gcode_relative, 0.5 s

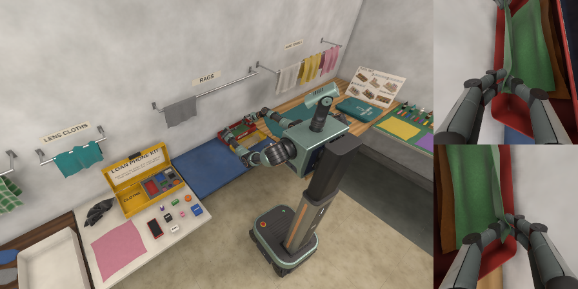R 787 -103 860, 62 48 -62, 68 6 73, 0, tips 0 -6 146, 12 4 147, -12 5 148. L 753 86 860, 64 -51 -57, -69 -6 -72, 0, tips 0 7 147, 12 -6 148, -12 -4 148. Base. Camera -457 884 2072, 63 -36 -69, -51 -86 -3

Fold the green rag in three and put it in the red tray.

T1 G91 G1 X-25.3 Y-2.2 Z4.3 A-0.9 B7.3 C-0.3 S0.0
T2 G91 G1 X-25.0 Y-2.3 Z4.9 A-0.9 B6.8 C-0.3 S0.0
